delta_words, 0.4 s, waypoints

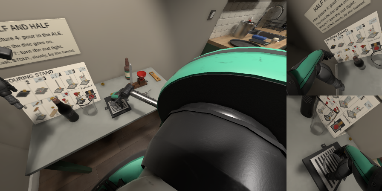R -167 585 420, 0 100 1, -83 0 56, 74, tips 15 5 126, 21 94 127, 4 94 125, -12 91 122, -27 93 107. L -472 295 231, 0 100 0, 77 0 -64, 96, tips 15 12 123, 21 -106 124, 4 -106 125, -13 -107 122, -28 -104 102. Base. Head -50 47. Camera 626, 3 75 66, 100 -4 0

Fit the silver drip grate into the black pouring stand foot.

R down 9 close 15t501527498i499491501m501483499r500500500l500501500 L right 0 E500499
